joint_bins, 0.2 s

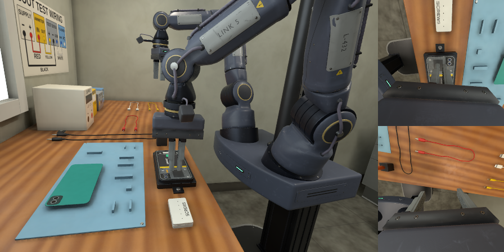R joints -1 0 -11 95 -20 81 -16, 370 -360 1037, 1 -1 -100, 14 -99 1, 80. L joints -8 27 7 109 -29 52 -69, 421 146 863, 0 0 -100, 97 -22 0, 7. Torso joints 437. Camera 550 571 1085, -33 -90 -27, -94 32 7

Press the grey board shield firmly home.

128 128 128 128 128 128 128 185 123 126 123 139 128 120 150 20 128
